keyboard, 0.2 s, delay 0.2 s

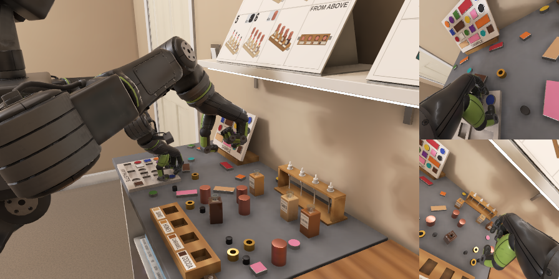R 23 236 634, 0 100 1, 90 0 43, 18, tips 17 24 106, 17 70 108, 6 43 74, -10 40 66, -21 39 60. L -143 440 962, 0 100 -3, -59 -2 -81, 15, tips 18 -26 107, 18 -66 108, 6 -45 63, -10 -43 56, -22 -42 51. Base. Camera 448, -1 31 95, 100 4 0

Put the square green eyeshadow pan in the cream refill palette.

L> d3 r12 w18 z3 middle 0 1 5 ring 0 2 3 little 0 3 4
